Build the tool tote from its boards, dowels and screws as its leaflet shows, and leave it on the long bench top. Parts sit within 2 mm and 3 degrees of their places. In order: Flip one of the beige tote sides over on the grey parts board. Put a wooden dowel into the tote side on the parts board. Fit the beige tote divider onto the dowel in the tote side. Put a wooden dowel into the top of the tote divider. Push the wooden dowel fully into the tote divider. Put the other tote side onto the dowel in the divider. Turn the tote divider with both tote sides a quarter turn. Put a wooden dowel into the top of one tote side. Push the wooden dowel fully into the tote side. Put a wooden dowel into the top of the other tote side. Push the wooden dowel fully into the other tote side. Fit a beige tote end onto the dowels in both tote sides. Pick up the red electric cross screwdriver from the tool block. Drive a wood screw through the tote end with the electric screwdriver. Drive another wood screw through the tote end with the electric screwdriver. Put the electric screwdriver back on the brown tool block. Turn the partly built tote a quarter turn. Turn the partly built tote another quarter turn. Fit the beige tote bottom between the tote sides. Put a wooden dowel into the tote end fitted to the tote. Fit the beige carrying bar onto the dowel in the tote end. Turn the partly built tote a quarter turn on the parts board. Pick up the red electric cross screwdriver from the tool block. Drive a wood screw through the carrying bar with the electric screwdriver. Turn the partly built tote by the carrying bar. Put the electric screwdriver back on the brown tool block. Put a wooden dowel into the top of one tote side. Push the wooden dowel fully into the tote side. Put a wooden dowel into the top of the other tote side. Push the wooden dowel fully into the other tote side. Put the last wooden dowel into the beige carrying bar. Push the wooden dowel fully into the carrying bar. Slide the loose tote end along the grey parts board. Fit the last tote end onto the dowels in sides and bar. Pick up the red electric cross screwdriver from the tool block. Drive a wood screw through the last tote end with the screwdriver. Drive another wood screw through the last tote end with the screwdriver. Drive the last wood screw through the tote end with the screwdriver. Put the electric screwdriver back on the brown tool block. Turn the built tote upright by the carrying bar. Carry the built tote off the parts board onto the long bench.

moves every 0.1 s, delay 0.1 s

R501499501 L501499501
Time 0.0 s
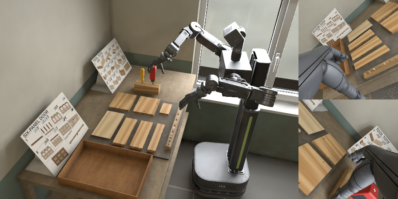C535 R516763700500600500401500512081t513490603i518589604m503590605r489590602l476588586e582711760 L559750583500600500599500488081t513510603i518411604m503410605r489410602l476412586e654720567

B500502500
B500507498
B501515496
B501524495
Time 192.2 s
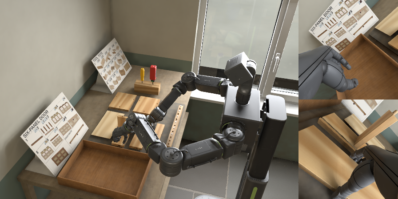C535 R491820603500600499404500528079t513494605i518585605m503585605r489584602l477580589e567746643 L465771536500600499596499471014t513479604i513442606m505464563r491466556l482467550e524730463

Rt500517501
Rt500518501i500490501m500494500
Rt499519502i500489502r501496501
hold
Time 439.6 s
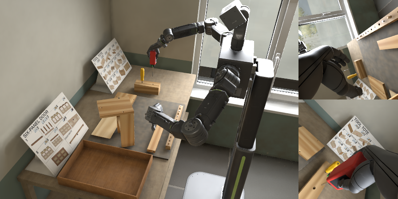C535 R511750731499600500403499522035t513516604i516564605m503564605r489563602l477561592e607689726 L506763589452557567416494445060t513497604i517424605m503424605r489423602l477423591e551714493

hold
L501499499
hold
hold
B499503500
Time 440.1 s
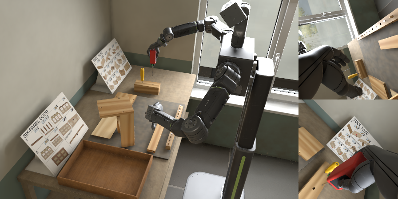C535 R511749731499600500403499522035t513516604i515564605m502564605r489563602l477561592e607687726 L507762589452557567416494445060t513497604i517424605m503424605r489423602l477423591e551712493

B498512500
B496525500
B494538500
B492549500
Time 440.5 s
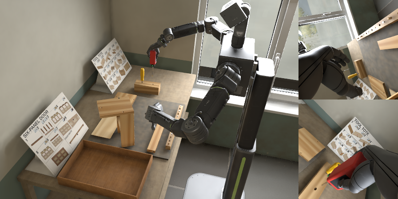C535 R510750728499600500403499523035t512516604i515564605m502564605r489563602l477561592e607686721 L506762586452558566416494445060t513497604i517424605m503424605r489423602l477423591e551712488

B490558500
B489562500
B489563500
B490560500
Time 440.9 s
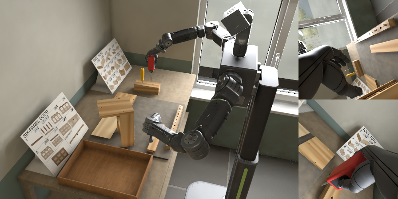C535 R507749703499600501403499522035t512516604i515564605m502564605r489563602l477561592e604686699 L503762561452557567416494445060t513497604i517424605m503424605r489423602l477423591e548712465

B491555500
B492546501
B494535501
R502499502 B496522500
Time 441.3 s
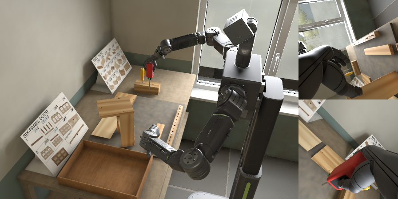C535 R504749683499600501403499522035t512516604i515564605m502564605r489563602l477561592e601687676 L500762540452557567416494445060t513497604i517424605m503424605r489423602l477423591e545712443

hold
hold
hold
hold
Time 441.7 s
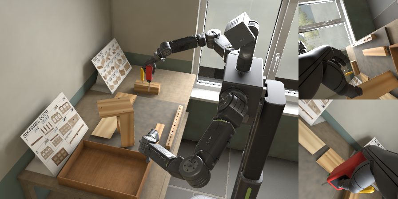C535 R503749675499600501403499522035t512516604i515564605m502564605r489563602l477561592e600687670 L499762532452557567416494445060t513497604i517424605m503424605r489423602l477423591e544712437

hold
hold
hold
hold
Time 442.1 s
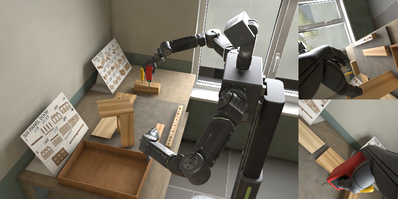C535 R504749676499600500403499522035t512516604i515564605m502564605r489563602l477561592e600687670 L500762533452557567416494445060t513497604i517424605m503424605r489423602l477423591e544712437

L501499501
hold
hold
hold
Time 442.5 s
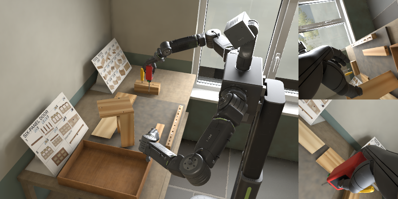C535 R504749676499600500403499522035t512516604i515564605m502564605r489563602l477561592e600687670 L499762533452557567416494445060t513497604i517424605m503424605r489423602l477423591e544712437

hold
Lt500501500i501499501
Lt500504500i501495501m500498500r500508499l500502501
Lt500508500i502491500m501493500r500524492l502519502
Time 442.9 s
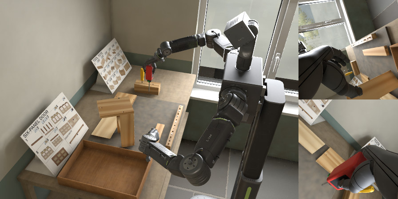C535 R504749675499600500403499522035t512516604i515564605m502564605r489563602l477561592e600687670 L499762533452557567416494445061t513497605i517424605m503424605r489423602l477423591e544712437

Lt500511499i502490499m501489500r501538473l506540490
Lt500509499i501492499m502489500r502533461l506542467
Lt500506499i501496499m501493500r501517465l502523459
Ll500505472
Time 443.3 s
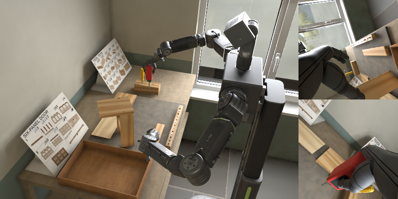C535 R504749676499600500403499522035t512516604i515564605m502564605r489563602l477561592e600687670 L499762533452557567416494445081t513508604i520412605m505413605r491463576l482463580e544712437

Ll500497489
Lr500499497l500499497
R499496496500499500500t503550471i502471491m502482494r500493499 Lr501500499l500499498
R496492491500497500500
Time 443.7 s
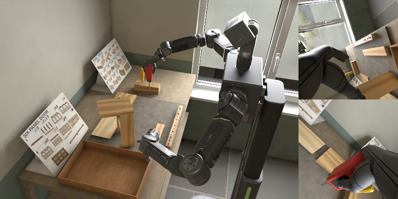C535 R504749675499600500403499522035t512516604i515564605m502564605r489563602l477561592e600687670 L499762533452557567416494445081t513511603i520413605m505411605r491466556l482467551e544712437

R489486482500494500500
R482479472500490500500t506549473i498474492
R475472462500487500500t508547474i498475492m500482493r501491498
R471468456500484500500t508547476i498476493m500482494
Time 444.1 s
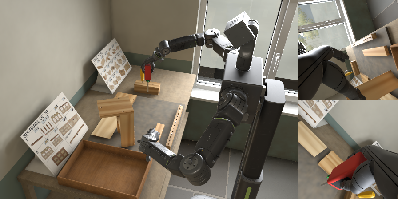C535 R500745671499600500401499517035t507517604i519564605m505565606r488565603l477561592e597686670 L500762533452557567416494445081t513511603i520413605m505411605r492467556l482467550e544712437

R469465452500483500500t509546476
R468464451501483500500t509547475i498476492e463487484
R468464451500483500500t509547475
R468464452500483500500
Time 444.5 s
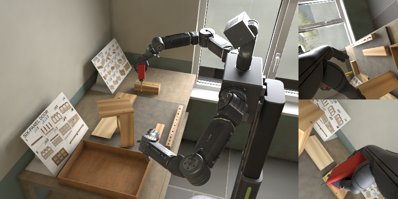C535 R489735656500600500400500497035t508516604i519564605m505565606r489565603l477561592e587683666 L499762533452557567416494445081t513511603i520413605m505411605r492467556l482467550e544712437

R468464452500483500500t510548474i498474492
R468464452500483500500
R468464452500483500500
R469464451500483500500t509549473m499482494e459489464
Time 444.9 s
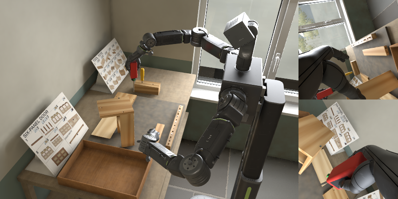C535 R477723639500600500403500477036t510516604i518564605m505565606r489564602l477561592e574679659 L499762533452557567417494445081t513511603i520413605m505411605r492467556l482467550e544712437

R469465452500483500500e458488458
R469466452500483501500e457486452
R472472457500484501500
R476479463500487501500
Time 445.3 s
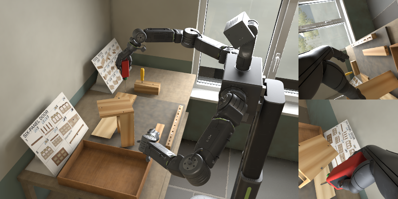C535 R466712623501600500409501458035t513516605i517564605m503564605r488563602l477561592e559675646 L499762533452557567417494445081t513511603i520413605m505411605r492467556l482467550e544712437

R484492474500491500500
R492505484500495500500
R498511493500497501500
R501512499
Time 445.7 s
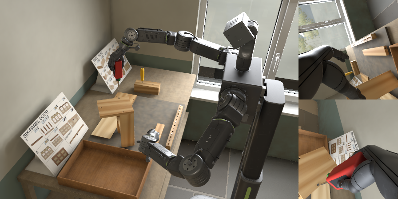C535 R458708612501600500416501446035t513516605i517564605m503564605r488562602l477561592e550674632 L499762533452557567417494445081t513511603i520413605m505411605r492467556l482467550e544712437

R502507501
R503503501t505548473
R503500500
hold
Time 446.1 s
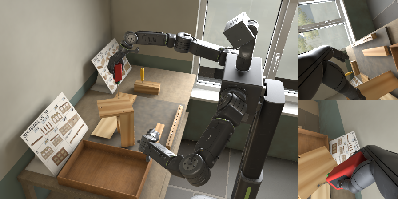C535 R458711612500600500416500445035t513516605i517564605m503564605r488562602l477561592e550676632 L499762533452557567416494445081t513511603i520413605m505411605r492467556l482467550e544712437

hold
hold
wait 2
R504498501
hold
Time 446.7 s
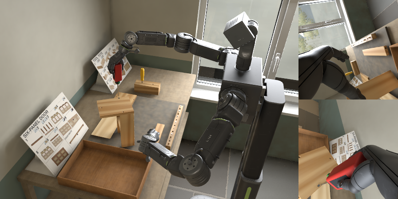C535 R458711612500600500416500445035t513516604i517564605m503564605r488562602l477561592e550676633 L499762533452557567416494445081t513511603i520413605m505411605r492467556l482467550e544712437

R504498501
hold
hold
hold
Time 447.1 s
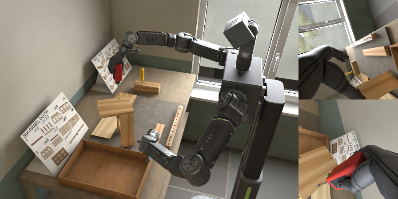C535 R458711612500600500416500445035t513516604i517564605m503564605r488562602l477561592e550676633 L499762533452557567416494445081t513511603i520413605m505411605r492467556l482467550e544712437

hold
L501500500500499498500
L500501500499497495500
L499502501499494491500
L497502501498491488500
L496503501497488483500
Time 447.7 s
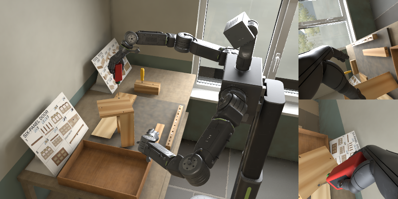C535 R458711612500600500416500445035t513516604i517564605m503564605r488562602l477561592e550676633 L499763533454561564419500442081t513511603i520413605m505411605r492467556l482467550e544712437

L495504501497485479500
L494505502497483475500
L493506503496480471500e493508510
L492505504496478468500e493508511
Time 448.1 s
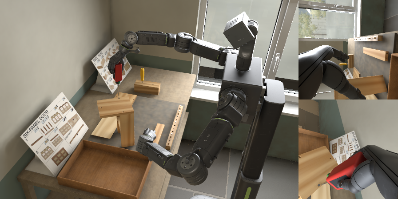C535 R458711612500600500416500445035t513516604i517564605m503564605r488562602l477561592e550676633 L497765533461574554432516428081t513511603i520413605m505411605r492467556l482467550e542713439

L492504505496475465500e492508512
L491503506497473462500e491506512
L491502507497471458500e489506513
L490501508497469455500e489506514
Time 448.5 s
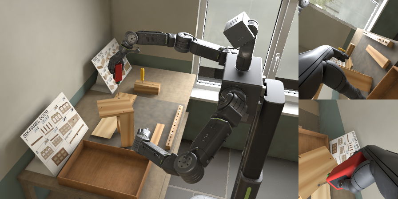C535 R458711612500600500416500445035t513516604i517564605m503564605r488562602l477561592e550676633 L494768534482589541468534412081t513511603i520413605m505411605r492467556l482467550e540715442

L489500511497467453500e488505515
L487498513498465452500e488505516
L485496515499464451500e487505517
L483494516499463450500e487505518
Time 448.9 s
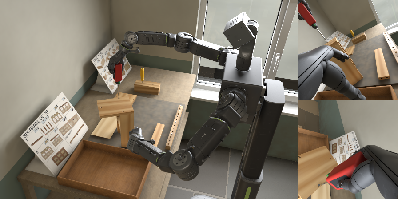C535 R458711612500600500416500445035t513516604i517564605m503564605r488562602l477561592e550676633 L491768538519591538524533409081t513511603i520413605m505411605r492467556l482467550e536717447

L481493516500463449500e487504519
L479492517501462449500e487503519
L477492517502461449500e487502519
L475492518502461449500e488502519
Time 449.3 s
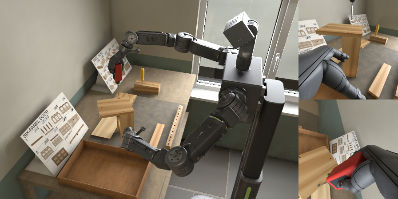C535 R458711612500600500416500445035t513516604i517564605m503564605r488562602l477561592e551676633 L484765544549569553572502431081t513511603i520413605m505411605r492467556l482467550e532718453

L473491517503461450500e487501520
L472492516504462452500e488501520
L471493515504463453500e488500520
L471494513504464455500e489500519
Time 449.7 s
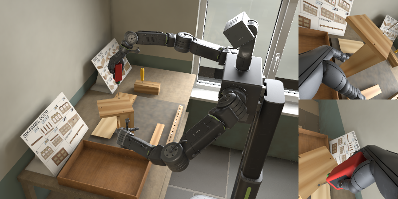C535 R458711612500600500416500445035t513516604i517564605m503564605r488562602l477561592e551676633 L475762550551536578583455467081t513511603i520413605m505411605r492467556l482467550e528718459

L472494511505465457500e489499518
L473495510505466460500e490498517
R503498500 L475496508505468463500e491498517
L477497506505470466500
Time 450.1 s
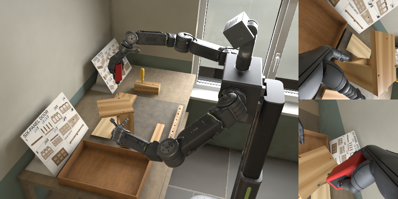C535 R458711612500600500416500445035t513516604i517564605m503564605r488562602l477561592e551676633 L464759555526511596558419493081t513511603i520413605m505411605r492467556l482467550e525718464

L479497505505473469500
L482498504505475472500
L484498503504478475500
L487499503504481479500
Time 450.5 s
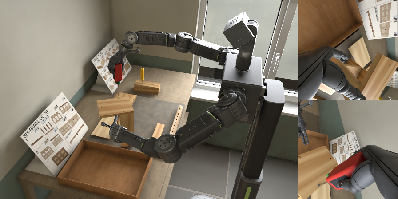C535 R458711612500600500416500445035t513516604i517564605m503564605r488562602l477561592e551676634 L455759557497501600525403502081t513511603i520413605m505411605r492467556l482467550e522716469

L489499502503484482500e496501512
Rt504548473i500473491r502492498 L493499501503488486500
L496499501502491490500
L498499500501494494500
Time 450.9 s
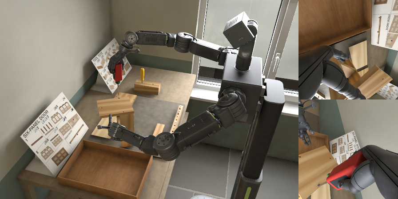C535 R458711612500600500416500445035t512516604i517564605m503564605r489563602l477561592e551676634 L450759558479500598504400501081t513511603i520413605m505411605r492467556l482467550e521716471

hold
hold
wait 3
L503498500
L503498501
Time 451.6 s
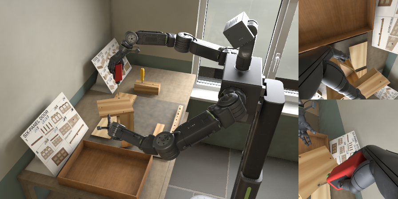C535 R458711612500600500416500445035t512516604i517564605m503564605r489563602l477561592e551676634 L449759558475500597500400500081t513511603i520413605m505411605r492467556l482467550e520716472

hold
hold
hold
L500499504t500497501i500502501m500503500
L497500509t500492501i500508500m500508499
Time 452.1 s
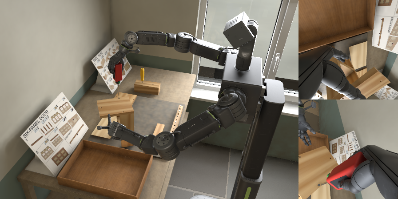C535 R458711612500600500416500445035t512516604i517564605m503564605r489563602l477561592e551676634 L449758558475500597500400500081t513511603i520413605m505411605r492467556l482467550e520716472

L494500516501501500500t500489501i500511500m500511500
L492500521t500488500i500510499m500512500
L494499521t500488500i500510500m500512500
L496499518t500488500i500512500m500512500
